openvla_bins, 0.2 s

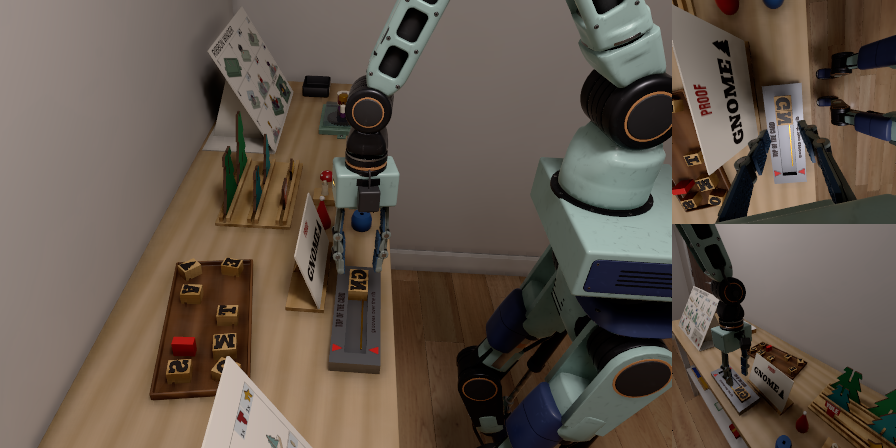R 40 60 952, -3 82 57, 99 -4 11, 50. Base. Camera 1489, 3 -82 -57

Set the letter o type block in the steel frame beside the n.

126 134 110 131 82 97 92 128 128 128
